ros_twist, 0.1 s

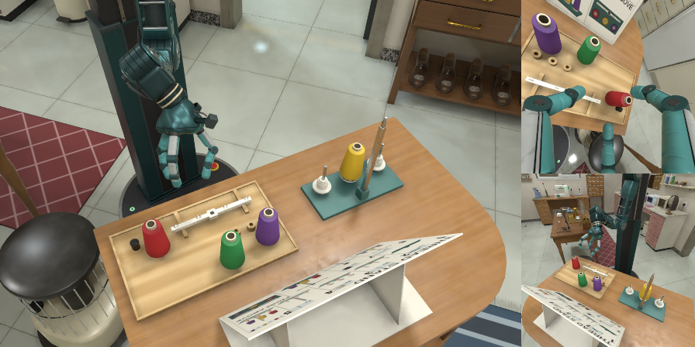R 477 -176 193, 51 -33 -79, -30 -93 20, 77, tips 0 -47 152, 40 23 152, -40 23 153. Camera 1064 -415 950, -50 38 -77, 59 81 1

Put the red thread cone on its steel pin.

twist: {linear: {x: -0.005, y: -0.220, z: -0.072}, angular: {x: 0.04, y: -0.02, z: -0.05}}
gripper: {position: 0.078}
thumb: {thumb_x: 0.000, thumb_y: 0.000, thumb_z: 0.000}
index: {index_x: 0.000, index_y: 0.000, index_z: 0.000}
middle: {middle_x: 0.000, middle_y: 0.000, middle_z: 0.000}
